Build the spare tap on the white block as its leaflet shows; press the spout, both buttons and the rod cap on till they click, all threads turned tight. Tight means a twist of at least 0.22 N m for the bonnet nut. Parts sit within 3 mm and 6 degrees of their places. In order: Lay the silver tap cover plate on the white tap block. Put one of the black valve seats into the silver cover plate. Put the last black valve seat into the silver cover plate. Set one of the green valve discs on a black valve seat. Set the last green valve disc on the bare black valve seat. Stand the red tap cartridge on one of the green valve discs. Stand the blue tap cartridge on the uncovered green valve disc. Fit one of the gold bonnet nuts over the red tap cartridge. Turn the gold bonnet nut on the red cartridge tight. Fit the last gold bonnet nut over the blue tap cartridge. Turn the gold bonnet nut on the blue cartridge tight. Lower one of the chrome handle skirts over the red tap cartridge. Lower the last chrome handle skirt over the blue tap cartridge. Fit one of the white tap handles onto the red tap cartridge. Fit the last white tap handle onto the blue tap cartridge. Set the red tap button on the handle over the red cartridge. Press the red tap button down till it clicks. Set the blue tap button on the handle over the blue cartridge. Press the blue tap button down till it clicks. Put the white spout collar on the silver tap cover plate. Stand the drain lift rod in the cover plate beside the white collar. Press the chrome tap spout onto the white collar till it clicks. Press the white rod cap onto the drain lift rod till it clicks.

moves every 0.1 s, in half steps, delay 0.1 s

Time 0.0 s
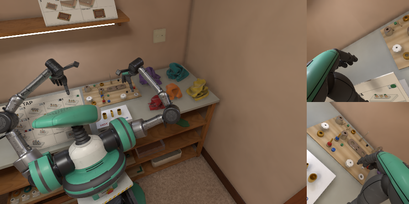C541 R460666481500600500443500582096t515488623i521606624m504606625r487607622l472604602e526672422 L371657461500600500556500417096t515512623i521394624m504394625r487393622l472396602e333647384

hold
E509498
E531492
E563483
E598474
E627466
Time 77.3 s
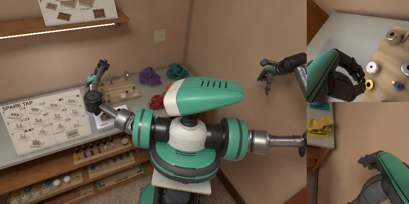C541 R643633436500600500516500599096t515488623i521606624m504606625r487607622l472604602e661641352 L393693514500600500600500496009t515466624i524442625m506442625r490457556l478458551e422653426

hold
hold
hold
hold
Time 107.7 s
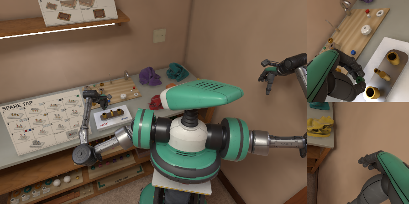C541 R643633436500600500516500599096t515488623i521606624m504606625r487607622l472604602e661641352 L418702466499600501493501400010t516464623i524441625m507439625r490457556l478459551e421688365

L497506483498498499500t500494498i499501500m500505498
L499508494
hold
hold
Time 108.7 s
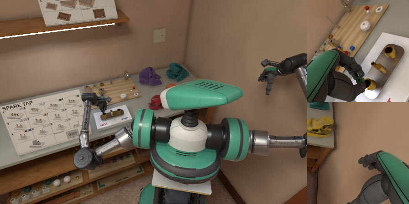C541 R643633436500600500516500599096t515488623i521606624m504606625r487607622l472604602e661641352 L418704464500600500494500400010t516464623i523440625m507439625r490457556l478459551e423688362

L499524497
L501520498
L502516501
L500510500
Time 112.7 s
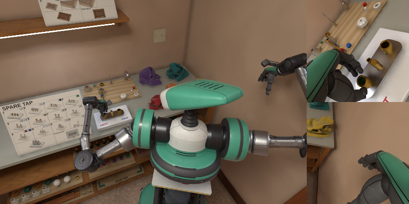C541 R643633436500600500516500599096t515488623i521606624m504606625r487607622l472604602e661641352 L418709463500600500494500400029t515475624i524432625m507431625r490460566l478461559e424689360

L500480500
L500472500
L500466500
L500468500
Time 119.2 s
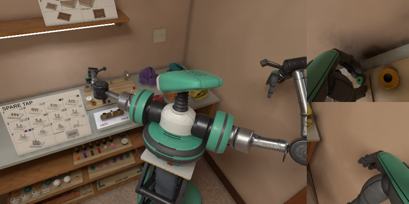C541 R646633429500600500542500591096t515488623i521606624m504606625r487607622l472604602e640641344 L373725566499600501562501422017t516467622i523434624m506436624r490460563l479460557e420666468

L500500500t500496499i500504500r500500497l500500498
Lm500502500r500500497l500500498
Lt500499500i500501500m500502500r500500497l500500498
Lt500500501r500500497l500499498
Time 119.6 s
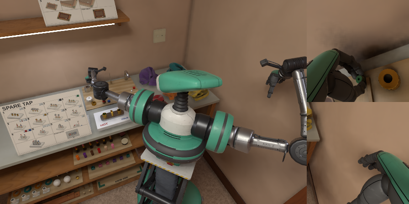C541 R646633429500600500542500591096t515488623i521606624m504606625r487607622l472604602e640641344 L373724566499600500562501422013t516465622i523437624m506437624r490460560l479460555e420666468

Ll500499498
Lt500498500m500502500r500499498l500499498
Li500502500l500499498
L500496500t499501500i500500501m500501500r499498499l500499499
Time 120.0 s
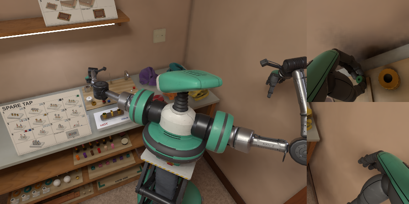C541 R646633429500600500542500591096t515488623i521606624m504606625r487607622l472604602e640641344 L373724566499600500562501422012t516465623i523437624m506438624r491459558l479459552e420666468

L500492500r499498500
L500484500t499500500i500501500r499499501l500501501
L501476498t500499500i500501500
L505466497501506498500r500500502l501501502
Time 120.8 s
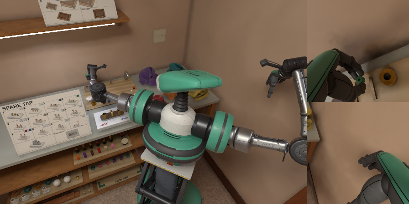C541 R646633429500600500542500591096t515488623i521606624m504606625r487607622l472604602e640641344 L378716563499600500554501416013t516466623i523438625m506438624r490458560l479460554e416667460

L564478464500528500500t500497499r500500499l500500499e479534443
L572478461499532497500t501496498i500502499m500503499r500500498l500499499
L580478457499534497500t501494498l500499498
L587478453499536497500i500503499m500504498r500499498
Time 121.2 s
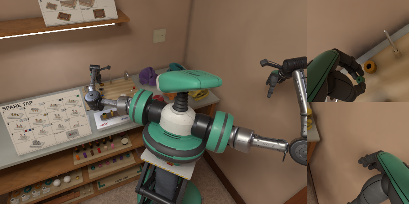C541 R646633429500600500542500591096t515488623i521606624m504606625r487607622l472604602e640641344 L392711555499600501535501406011t516464623i524439625m506439625r490458558l478459553e412674448

L593476449498538499500t500494498i499503499r500499498l500499498
L593476447498540499500e495522450
L595476449499540497500t500493498m500504499e499526458
L595476449499540497500
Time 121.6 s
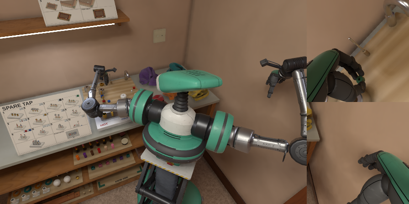C541 R646633429500600500542500591096t515488623i521606624m504606625r487607622l472604602e640641344 L408707546499600501513501401010t516464623i523439624m506439624r490457556l478458551e411677440

L595478449499542497500r500500499
L595480449499542497500e501514471
L597482450499540497500e503518478
L597484448499540497500
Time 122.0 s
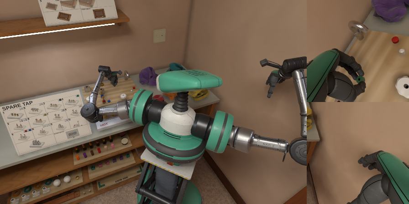C541 R646633429500600500542500591096t515488623i521606624m504606625r487607622l472604602e640641344 L429702534499600501481501402010t516464623i523439625m506439625r490457556l478458551e411682431

L597486448499540497500
L595488447499540497500e502510486
L595488447498540499500e502508494
L597488448498540499500e502506501
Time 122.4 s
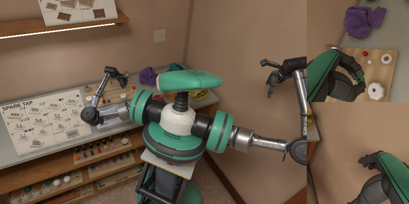C541 R646633429500600500542500591096t515488623i521606624m504606625r487607622l472604602e640641344 L449699523499600502456501410010t516464623i523439625m506439625r490457556l478458551e412684428

L597488450499540497500e501502504
L587488455499536497500e499498508
L575492459499532497500e501500511
L559496467499526497500t499493498i500503500m500505498
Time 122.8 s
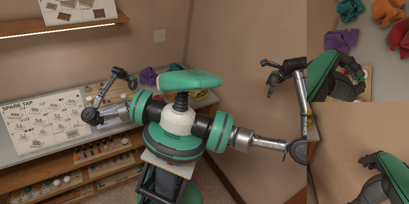C541 R646634429500600500542500591096t515488623i521606624m504606625r487607622l472604602e640641344 L466697514499600502435501424010t516464623i523439625m506439625r490457556l478458551e412684429

L545498477499520497500
L528506486498512499500
L513508494498508499500t499495498i500502499
L505506497t499496499i500501499m500504498
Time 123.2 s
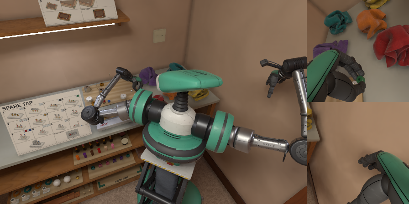C541 R646633429500600500542500591096t515488623i521606624m504606625r487607622l472604602e640641344 L473698510500600501427501431010t516464623i524439625m506439625r490457556l478458551e412683430

Li500501500
L500500500m500504499
hold
B500500501
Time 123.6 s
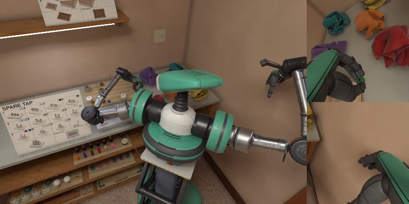C541 R646633429500600500542500591096t515488623i521606624m504606625r487607622l472604602e640641344 L473698510500600501427501432011t516464623i524439625m506439625r490457556l478458551e412683430

B500498509
B500496523
B500493541
B500490555
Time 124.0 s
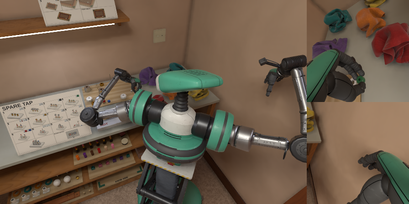C541 R645633435500600500537500593096t515488623i521606624m504606625r487607622l472604602e644641350 L467698506500600501431501428011t516464623i524439625m506439625r490457556l478458551e411683423

B500487566
B500486572
B501487574
B501487571
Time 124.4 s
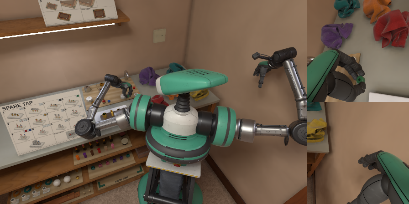C541 R640633455500600500518500598096t515488623i521606624m504606625r487607622l472604602e656641372 L451698490500600501446501416011t516464623i524439625m506439625r490457556l478458551e413683398

B501489563
B500491552
B500494536
Lt500494499m500505498 B499496519
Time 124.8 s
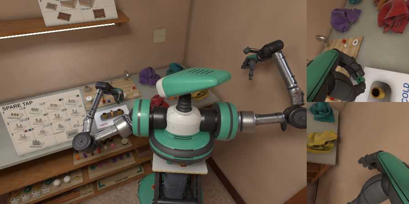C541 R632634471500600500503500600096t515488623i521606624m504606625r487607622l472604602e661641390 L441698477500600501460501408011t516465623i524439625m506439625r490457556l478458551e417683379

hold
hold
hold
hold
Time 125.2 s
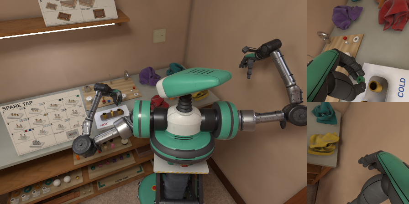C541 R632633471500600500502500600096t515488623i521606624m504606625r487607622l472604602e661641391 L440698476500600501461501408010t516464624i524439625m506439625r490457556l478458551e417683378

hold
hold
L501502496500502500500
L503506494500504500500
L502514491500506500500
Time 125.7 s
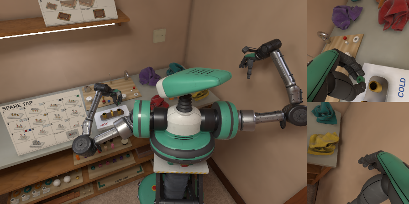C541 R632633471500600500502500600096t515488623i521606624m504606625r487607622l472604602e661641391 L441698475500600501460501408010t516464624i524439625m506439625r490457556l478458551e417683378

L502522491500510500500
L503522494500508500500
L503514497500506500500
L501506499
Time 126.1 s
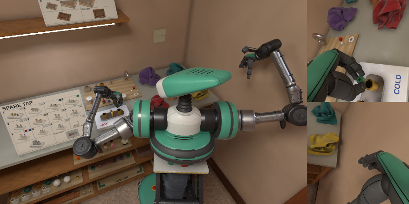C541 R632633471500600500502500600096t515488623i521606624m504606625r487607622l472604602e661641391 L441702474500600501456501410010t516464624i524439625m506439625r490457556l478458551e419684375

hold
hold
Lt500494498i499502499
L499500501
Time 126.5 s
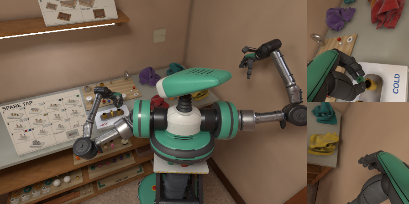C541 R632633471500600500502500600096t515488623i521606624m504606625r487607622l472604602e661641391 L441703474500600501454501411010t516464624i524439625m506439625r490457556l478458551e419684375

L497504500501500499500
L497512497
L497520497500500497500
L497524497500500497500
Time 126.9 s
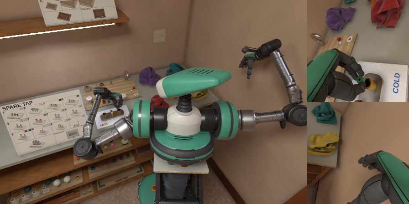C541 R632633471500600500502500600096t515488623i521606624m504606625r487607622l472604602e661641391 L441705474501600501454502411010t516464624i523439625m506439625r490457556l478458551e420685374

L499524499e508512491
L499522499e507508493
L500514500e503502497
L500508500e501500499
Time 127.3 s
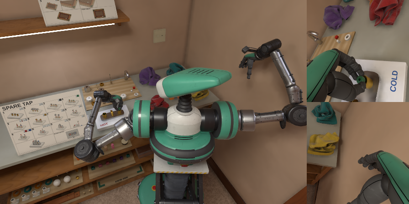C541 R632633471500600500502500600096t515488623i521606624m504606625r487607622l472604602e661641391 L441709473502600501454502411010t516464624i523439625m506440625r490457556l478458551e421686372

hold
Lt499491497i500503500m500505498
Lt499490496m500506498
Li500503499
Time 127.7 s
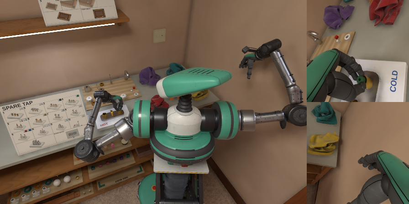C541 R632633471500600500502500600096t515488623i521606624m504606625r487607622l472604602e661641391 L441709474502600502454502411010t516464623i524439626m506440624r490457556l478458551e421686372

L500500500500500500500
Lt499490497
hold
hold
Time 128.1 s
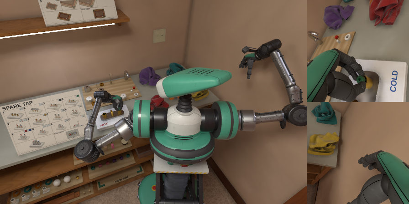C541 R632633471500600500502500600096t515488623i521606624m504606625r487607622l472604602e661641391 L441709474502600502454503411009t516464623i524439625m506440624r490457556l478458551e421686372

L500500500
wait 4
Lt500495499i500501500m500503499
Lt500501500i500499500m500499500
hold
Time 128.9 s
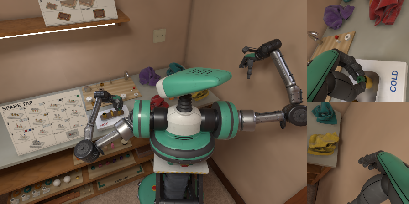C541 R632633471500600500502500600096t515488623i521606624m504606625r487607622l472604602e661641391 L441709473502600502454502411010t516464624i524439625m506440624r490457556l478458551e421686372

Lt500501500i500498500m500498500
Lt500502500i500497500m500497500
Lt500503500i500496500m500496500
Lt499508500i500495500m500492501r500501502l500501501
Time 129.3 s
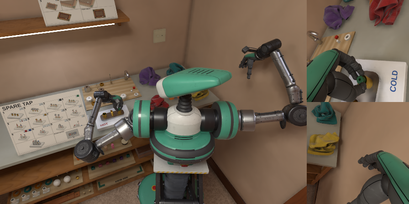C541 R632633471500600500502500600096t515488623i521606624m504606625r487607622l472604602e661641391 L441709473502600502454502411015t517467624i524437625m506438624r490457556l478458551e421686372

Li500496500m500492501r500502506l501502505
Li500497500m500496500r500501505l500502504
Lt499503500m500499500r500501503l501502506
Lm500501500r500502503
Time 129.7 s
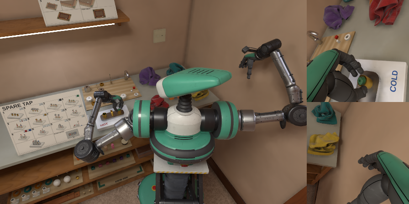C541 R632633471500600500502500600096t515488623i521606624m504606625r487607622l472604602e661641391 L441709474502600502454502411028t516474624i524432625m506430625r490459561l478460555e421686372

Lr500502504l501501504
Lr500501503
Lr500500502
Lr500499501
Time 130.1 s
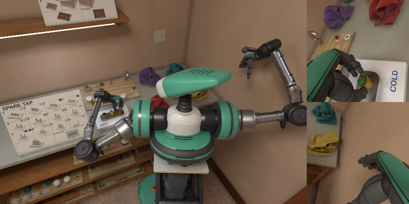C541 R632633471500600500502500600096t515488623i521606624m504606625r487607622l472604602e661641391 L441709474502600502454502411029t515475624i524432625m506431625r490460565l479461559e421686372

L500496500r500499501
L500494500r500499501
L500486500
L500476503
L501474511499500501500
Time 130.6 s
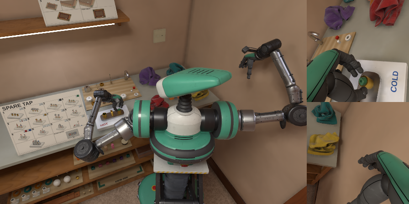C541 R632633471500600500502500600096t515488623i521606624m504606625r487607622l472604602e661641391 L441707474502600502454502411029t515475624i524432625m506431625r490460566l479461559e420685373

L502482521
L503492527499498501500
L504502525499498501500
L501506517
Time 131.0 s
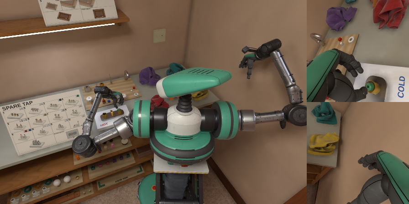C541 R632633471500600500502500600096t515488623i521606624m504606625r487607622l472604602e661641391 L441705478501600501455501411029t515475624i524432625m506431625r490460566l479461559e417682378

L500508508499500501500
L501510501
L501510499
L501510499e503506497
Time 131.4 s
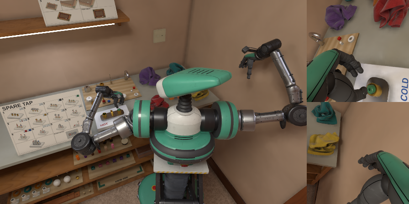C541 R632633471500600500502500600096t515488623i521606624m504606625r487607622l472604602e661641391 L441706479500600500455500411029t515475624i524432625m506431625r490460566l479461559e416681379

L504510498e503506497
L506508497e504508496
L506506497
L504506498
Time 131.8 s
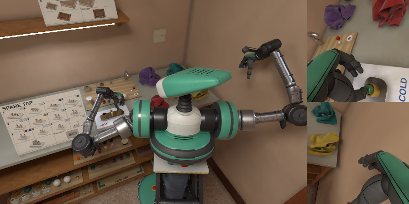C541 R632633471500600500502500600096t515488623i521606624m504606625r487607622l472604602e661641391 L442708479500600500455500411029t514475624i524432625m506431625r490460566l479461559e417682379

L504506498t502500501
L504504498
L504504498
L506506497t505501501
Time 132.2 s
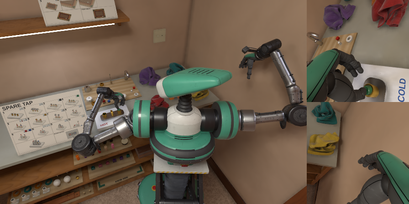C541 R632633471500600500502500600096t515488623i521606624m504606625r487607622l472604602e661641391 L443708479500600500455500411029t512475624i524432625m506431625r490460566l479461559e417682379

L506506497
L506506497t507500501
L507506495
L508506497t509500500
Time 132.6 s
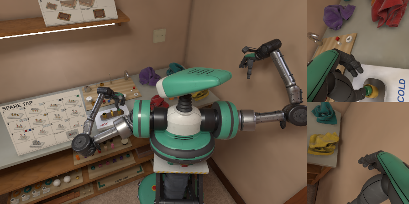C541 R632633471500600500502500600096t515488623i521606624m504606625r487607622l472604602e661641391 L443708479499600500455500411029t510475624i524432625m506431625r490460566l479461559e417682379

L508506497
L508506497t511500500
L507506495t512499500
L507506495t513499501
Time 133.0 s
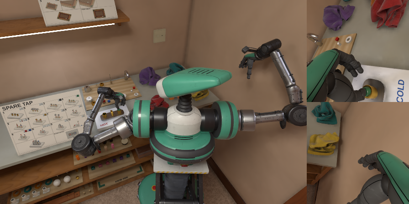C541 R632633471500600500502500600096t515488623i521606624m504606625r487607622l472604602e661641391 L444708479499600500455500411030t511476624i524432625m506431625r490460566l479461559e417682379

L508504497
L508502497t514498501
L507498495t515497500
L501490499t500498499
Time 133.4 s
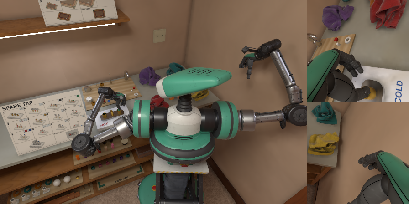C541 R632633471500600500502500600096t515488623i521606624m504606625r487607622l472604602e661641391 L445708478500600500455500411029t524475625i524432625m506431625r490460566l479461559e417682378

L497486500t493500499
L493488496t491501500
L485494487
L483496480
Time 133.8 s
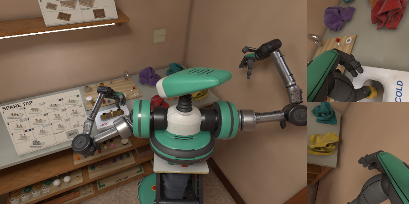C541 R632633471500600500502500600096t515488623i521606624m504606625r487607622l472604602e661641391 L443706477500600500455500411029t516475624i524432625m506431625r490460566l479461559e417683377

L485498475t499500500
L488498481
hold
hold
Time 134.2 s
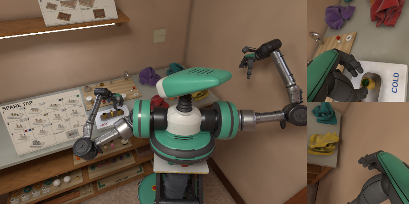C541 R632633471500600500502500600096t515488623i521606624m504606625r487607622l472604602e661641391 L441705473500600500455500411029t515475624i524432625m506431625r490460566l479461559e419684374

hold
hold
L500498500
L500494500500496500500e500506503
L499490501500492500500
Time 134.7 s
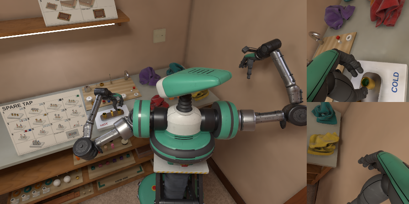C541 R632633471500600500502500600096t515488623i521606624m504606625r487607622l472604602e661641391 L441705473500600500455500411029t515475624i524432625m506431625r490460566l479461559e419684374

L492486506500486500500
L482482516500480500500
L470486530500472500500
L460492542500464500500
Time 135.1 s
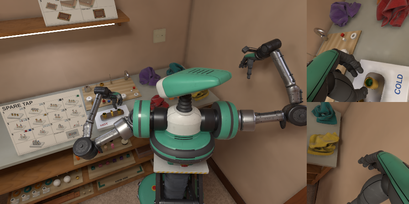C541 R632633471500600500502500600096t515488623i521606624m504606625r487607622l472604602e661641391 L439702476500600500466500406029t515475624i524432625m506431625r490460566l479461559e418683376

L447496552500456500500e482482532
L439498561500450500500e479482541
L434500567500444503500
L431502570500442503500
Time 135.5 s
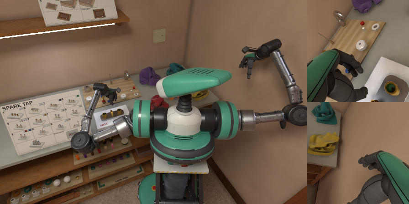C541 R632633471500600500502500600096t515488623i521606624m504606625r487607622l472604602e661641391 L428701487501600500497500400029t515475624i524432625m506431625r490460566l479461559e414678384

L430504571500440503500
L430506571501440501500
L437508564501446501500
L446508554501454501500
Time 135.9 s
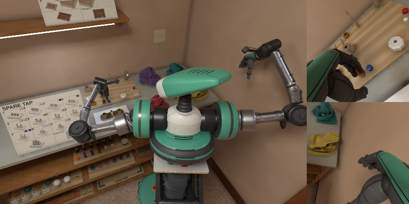C541 R632633471500600500502500600096t515488623i521606624m504606625r487607622l472604602e661641391 L414702501501600500537500407029t515475624i524432625m506431625r490460566l479461559e410671397

L457508542500464503500
L468510533500472503500
L481512518499480501500
L492512506500488500500
